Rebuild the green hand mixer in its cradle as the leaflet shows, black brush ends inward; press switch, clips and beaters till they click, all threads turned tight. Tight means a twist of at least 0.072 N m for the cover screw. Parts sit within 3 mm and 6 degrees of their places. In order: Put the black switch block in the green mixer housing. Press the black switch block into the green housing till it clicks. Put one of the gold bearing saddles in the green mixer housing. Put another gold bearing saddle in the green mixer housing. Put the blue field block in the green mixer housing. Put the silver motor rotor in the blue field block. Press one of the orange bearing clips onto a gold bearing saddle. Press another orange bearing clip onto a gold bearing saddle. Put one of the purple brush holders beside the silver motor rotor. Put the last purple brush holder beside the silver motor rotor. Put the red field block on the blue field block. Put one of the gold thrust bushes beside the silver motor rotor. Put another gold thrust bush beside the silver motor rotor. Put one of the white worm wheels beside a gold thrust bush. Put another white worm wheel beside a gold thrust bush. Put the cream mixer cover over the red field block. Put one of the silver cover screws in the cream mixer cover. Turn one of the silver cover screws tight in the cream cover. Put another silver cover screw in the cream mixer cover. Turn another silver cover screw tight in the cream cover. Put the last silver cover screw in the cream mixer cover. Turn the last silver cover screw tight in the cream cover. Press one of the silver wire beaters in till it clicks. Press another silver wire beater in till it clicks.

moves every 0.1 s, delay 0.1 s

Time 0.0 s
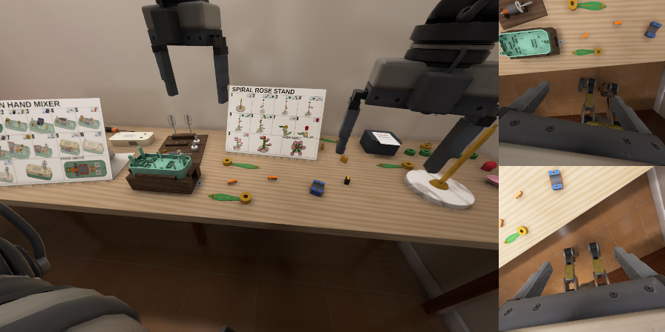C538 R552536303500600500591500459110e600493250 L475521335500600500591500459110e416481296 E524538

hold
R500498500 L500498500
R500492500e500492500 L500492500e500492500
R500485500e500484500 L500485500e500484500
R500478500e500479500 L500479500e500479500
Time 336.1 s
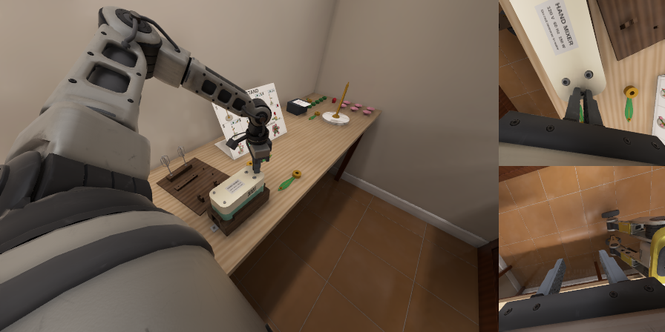C542 R587552244500600500429500430060e614518181 L507601358500600500485500599008e448508340 E545542

L499501500500559500500
L500501500500559500500e500501500
L500501500500558500500e504497500
L500502500500558500500
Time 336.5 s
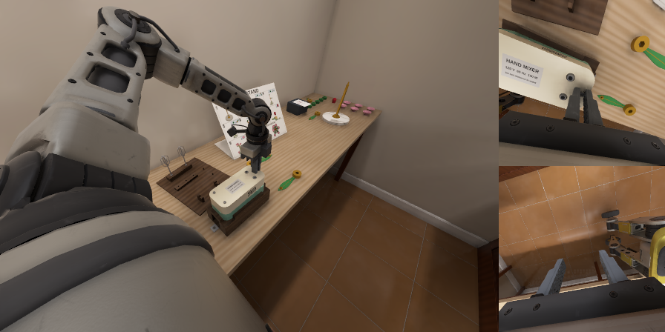C542 R587552244500600500429500430060e614518181 L507601358500600500566500575008e448508340 E545542

L499502500500559500500
L499502500500559500500e501500500
L500502500500558500500
L500502500500558500500
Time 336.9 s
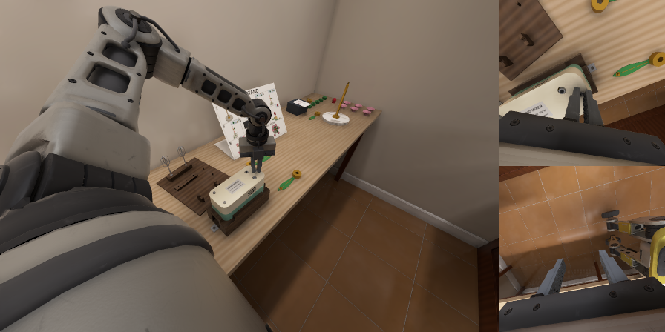C542 R587552244500600500429500430060e614518181 L507601358500600500600500499008e448507340 E545542

L499502501500559500500
L500502501500559500500
L500502501500546500500
L500502501500523500500
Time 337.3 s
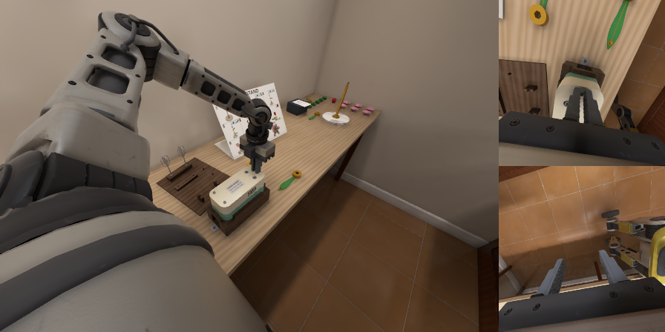C542 R587552244500600500429500430060e614518181 L507601358500600500566500425008e447509340 E545542

hold
hold
L500500500
hold
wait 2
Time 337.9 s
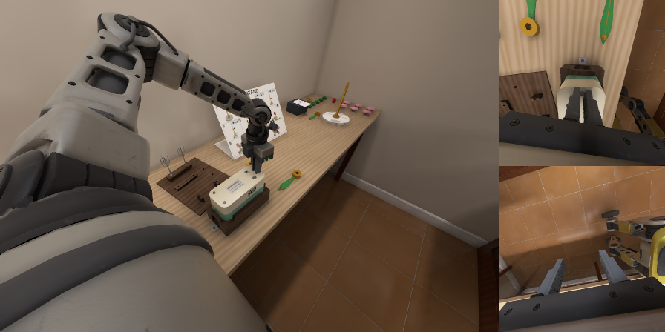C542 R587552244500600500429500430060e614518181 L507601358500600500557500418008e447509340 E545542

L500500500500500500510
L500500500500500500508
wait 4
L500500501500498500500
L500500500500482500500
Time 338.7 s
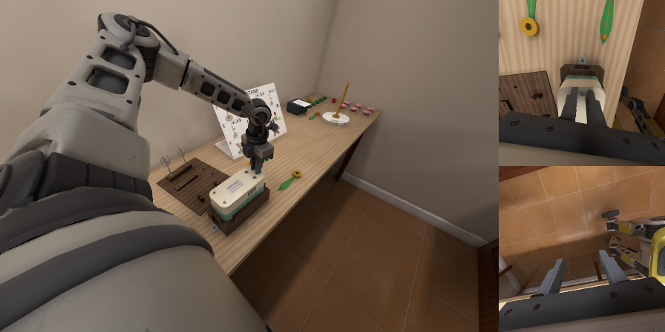C542 R587552244500600500429500430060e614518181 L507601358500600500557500418016e447509340 E545542

L500499500500462500500
L500499500500450500500
L500500500500447500500
L500501500500447500500
